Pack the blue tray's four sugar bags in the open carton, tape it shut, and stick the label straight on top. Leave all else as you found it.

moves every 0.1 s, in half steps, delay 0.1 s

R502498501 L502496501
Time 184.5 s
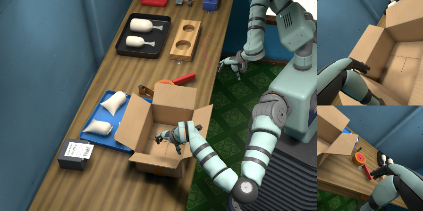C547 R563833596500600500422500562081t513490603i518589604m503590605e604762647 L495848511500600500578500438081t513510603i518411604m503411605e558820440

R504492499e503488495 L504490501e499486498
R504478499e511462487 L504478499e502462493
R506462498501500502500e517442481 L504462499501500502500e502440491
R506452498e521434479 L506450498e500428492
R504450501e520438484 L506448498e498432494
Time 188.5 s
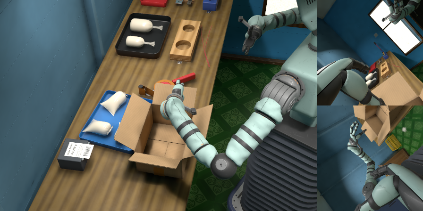C547 R580786599484426434468567433081t513490603i518589604m503590605e665807668 L509825560511586549495550414081t513510603i518411604m503411605e542814461

R506496573439524474500 L518502541516526504500
R505502576437524474500 L518500543514526504500
R505504577437524474500 L517500539513524503500
R506506579439524474500 L510500522509514502500
R510512580439524474500e551538446
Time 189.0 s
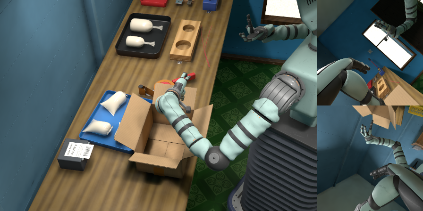C547 R579785623452412497460525412081t513490603i518589604m503590605e682823656 L514827572523579557472561426081t513510603i518411604m503411605e539821475

R516524581436524472500e554536439 L504496499
R523534581438524472500
R525542582439524474500
R528546586439526474500
R530548585438524472500
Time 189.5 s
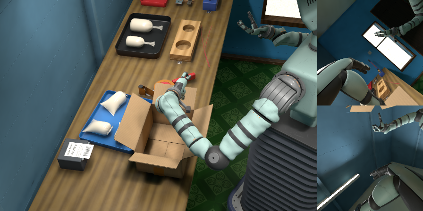C547 R584795648438442553442488419081t513490603i518589604m503590605e696832639 L514826573522579557471562427081t513510603i518411604m503411605e538822476

R533552582438524472500
R544558575439524474500
R552562566439522474500
R559566562439522474500
R565570561439522474500
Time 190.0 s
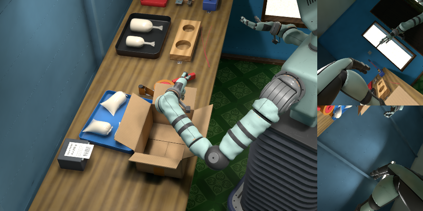C547 R595813670444499583422467447081t513490603i518589604m503590605e702840619 L514827573522579557471562427081t513510603i518411604m503411605e538822476

R568572558439522474500e488514458
R571572555439522476500
R578570547440522477500
R586566538440520477500
R591564528440520479500e543472519
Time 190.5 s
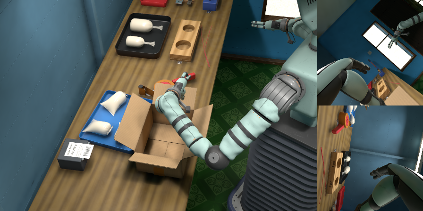C547 R615836684467557575407467484081t513490603i518589604m503590605e703841611 L514827573522579557471562427081t513510603i518411604m503411605e539822476

R596562523442520479500e548464522
R597558519443518481500e554452529
R600552516443516483500e556444530
R606544508446516484500e556440522
R610536500446516486500e554436516
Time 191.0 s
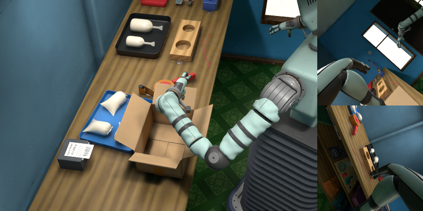C547 R643854688490593536402484514081t513490603i518589604m503590605e717829618 L514827573522579557471562427081t513510603i518411604m503411605e538822476

R613532497447516488500e548436516
R603528496453514488500e535444515
R559516496473508493500
R518502497491502498500
hold
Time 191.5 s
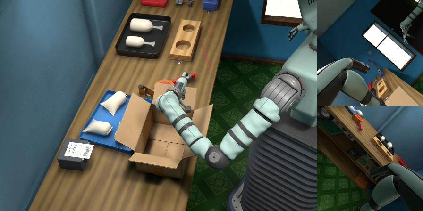C547 R667862686500600500404500528081t513490603i518589604m503590605e728815621 L514826573522579557471562427081t513510603i518411604m503411605e539821476

hold
hold
hold
L501496498
R499496498 L501496496
hold
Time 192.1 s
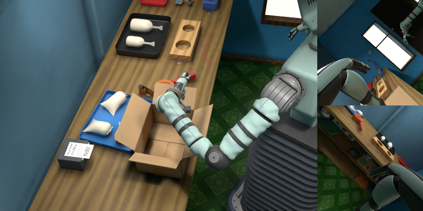C547 R666861686500600500404500528081t513490603i518589604m503590605e728815621 L514826573522579557471562427081t513510603i518411604m503411605e539822476

L499496498
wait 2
B500500502
B501499507
B503497514
B504495521
